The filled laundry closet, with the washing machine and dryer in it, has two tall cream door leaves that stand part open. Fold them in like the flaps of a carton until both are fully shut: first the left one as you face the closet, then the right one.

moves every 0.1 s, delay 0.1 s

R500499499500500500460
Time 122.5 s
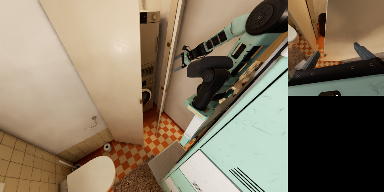C544 R562597450436567538511459591110e607510357

R502501495498498500460
R507503488496495499460
R511505480493491499460
R514507474491487498460
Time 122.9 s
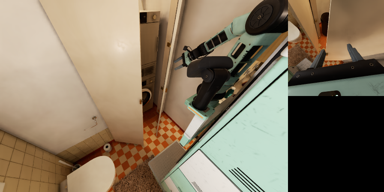C544 R564598446435569530505464593070e607510357

R514509469489485496460
R513511464489485495460
R505511462489485494460
R496510462490484493471
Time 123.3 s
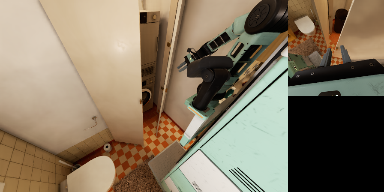C544 R569602432436576506483479596030e607510358

R481509463492484492500
R467508464494485492500
R456507468495489493500
R451505472496495495500
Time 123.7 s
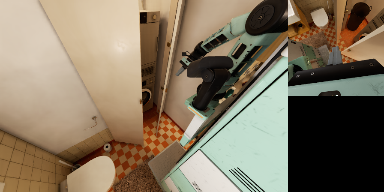C544 R558606418445583486462491592000e607510357

R448503475497501498500
R446502476498505500500
R446501478498509502500
R445499479499512504500
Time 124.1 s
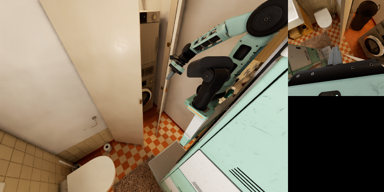C544 R539607409447584485465494594000e607510358

R446497479500515506500
R447496479500517507500
R450494480500519508500
R454493482501519508500
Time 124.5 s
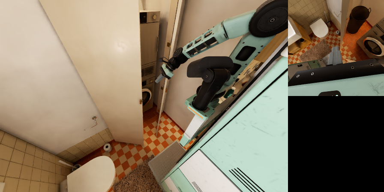C544 R517607400439579497486494599000e606510358

R458492485503519508500
R461492487503519508500
R465491490503518508500
R467491493504518508500e485498525
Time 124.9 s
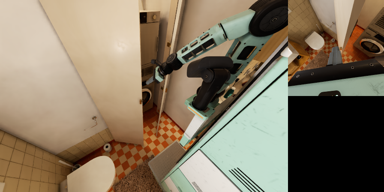C544 R499604394432571518516490598000e603509362

R470491497505518508500
R472491499505518507500
R475491502505518507500
R478492504505518507500
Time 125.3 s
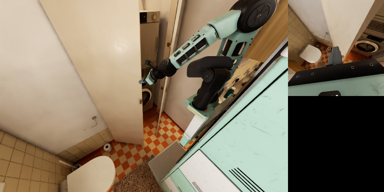C544 R489601393432563537538487591000e596509371

R480492507506518507500
R483493509506517506500
R486494512507517506500
R488494515507517506500
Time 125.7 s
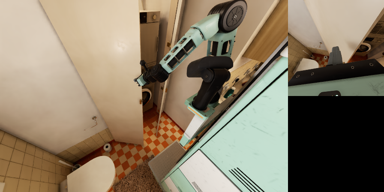C544 R480598397440552560564485576000e578513383

R490495517507516505500
R491497519506513504500
R494498521505510503500
R498498524503508503500
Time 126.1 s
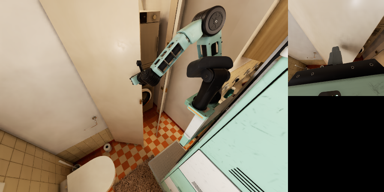C544 R476596405450543575578484561000e567518388

R502499530503507503500
R506499541503508503500
R506499551502508503500
R504499555502508503500
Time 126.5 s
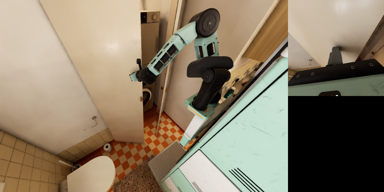C544 R477596420457539581584486552000e566519391

R501499558502507503500
R499499558501506503500
R495499557501505503500
R492500556501504503500
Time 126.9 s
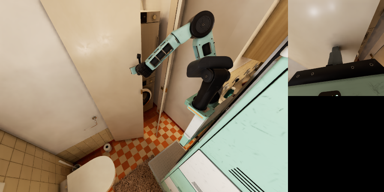C544 R476596441462536585589488545000e565521397

R490500553501503503500
R489500546501503503500
R488499539502502502500
R488499532502501502500
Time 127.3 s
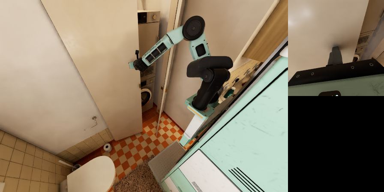C544 R471596462465534587591491540000e562526406

R490498524
R492499518
R493499515501500501500
R494499514
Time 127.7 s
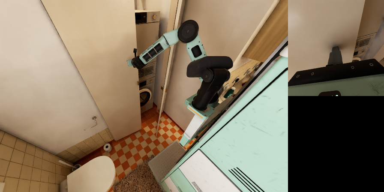C544 R467596472465532588592492539000e559531411

R494499513501500501500
R494499512501500501500
R495498509
hold
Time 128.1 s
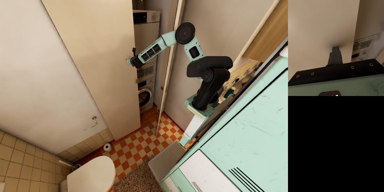C544 R464596478465531588592493539000e557533414

hold
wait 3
R501498498
R501498497
hold
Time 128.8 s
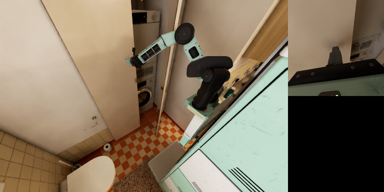C544 R464596479465530588592493539000e557534415

hold
R501499497
R505498491498497499500
R510497483495493498500
